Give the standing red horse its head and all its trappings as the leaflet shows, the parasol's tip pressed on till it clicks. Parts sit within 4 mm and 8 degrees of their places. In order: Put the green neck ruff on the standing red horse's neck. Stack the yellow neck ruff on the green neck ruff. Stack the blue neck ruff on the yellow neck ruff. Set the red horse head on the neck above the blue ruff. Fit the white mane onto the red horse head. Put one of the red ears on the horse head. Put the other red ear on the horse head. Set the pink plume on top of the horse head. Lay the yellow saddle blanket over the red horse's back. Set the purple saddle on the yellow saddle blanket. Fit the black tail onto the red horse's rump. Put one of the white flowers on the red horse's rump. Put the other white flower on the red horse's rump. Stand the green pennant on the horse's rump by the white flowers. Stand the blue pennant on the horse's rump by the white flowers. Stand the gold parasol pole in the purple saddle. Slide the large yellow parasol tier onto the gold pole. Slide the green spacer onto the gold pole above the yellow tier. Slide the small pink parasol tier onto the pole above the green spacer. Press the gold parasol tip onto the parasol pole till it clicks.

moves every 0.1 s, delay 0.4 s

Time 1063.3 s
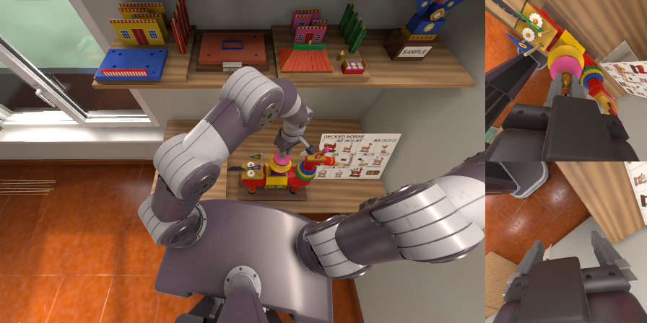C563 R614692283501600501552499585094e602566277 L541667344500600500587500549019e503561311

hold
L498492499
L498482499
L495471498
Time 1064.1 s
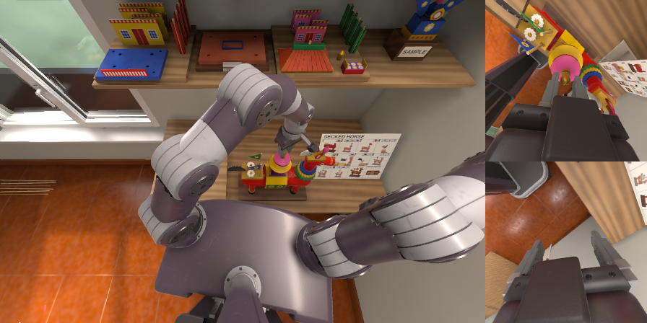C563 R614692283501600501552499585094e602566277 L541662344500600500587500549029e502559310

L447502500
L443504499
L443504499
L443504499
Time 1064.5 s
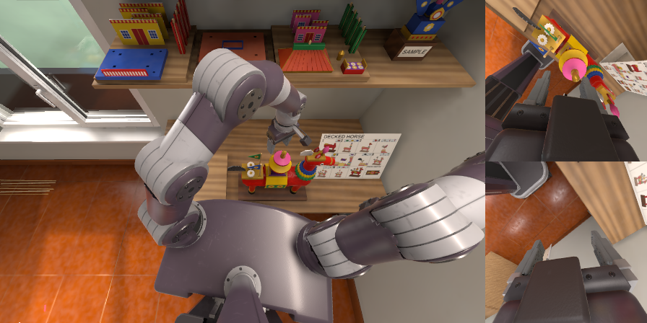C563 R614692283501600501552499585094e602566278 L530654344500600500587500549060e494551307

L443504498
L443504498
L443505498
L443505498
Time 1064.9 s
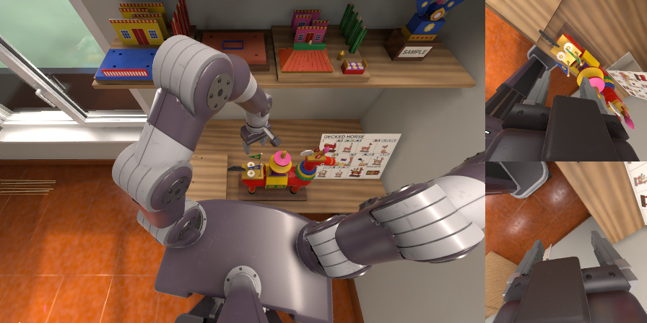C563 R615692283501600501552499585094e602566277 L508655344501600500587499549060e483546306

L443505498
L443505497
L443505494
L443505492501500502500
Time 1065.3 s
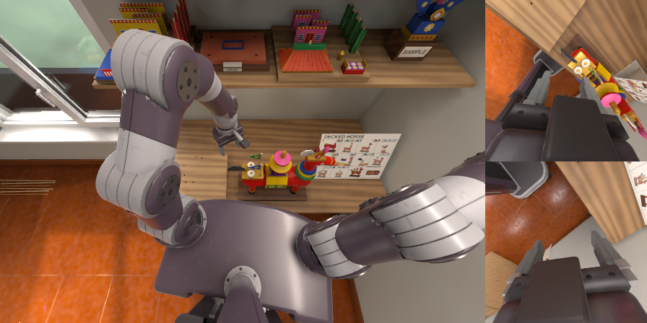C563 R615692283501600501552499585094e602566277 L484657344501600500587499549060e471543306

L443505489
L444505487
L446505486
L453507486
